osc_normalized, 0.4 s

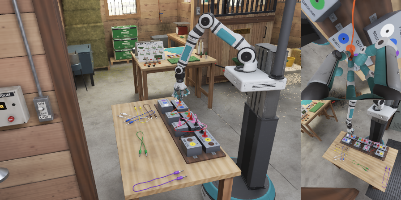R 482 -200 106, -1 0 -100, 26 -96 0, 8, tips 0 -14 148, 26 -8 108, 7 9 147, -6 8 147, -26 -8 108. Base. Camera 735 1490 891, 0 -91 -42, -100 3 -5

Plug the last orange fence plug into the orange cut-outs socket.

[0.000, 0.000, 0.000, 0.000, 0.000, 0.000, 1.00, 0.000, 0.000, 0.000, 0.000, 0.000, 0.000, -0.024, -0.032, -0.019, 0.053, -0.065, -0.055, 0.000, 0.000, 0.000, 0.000, 0.000, 0.000]
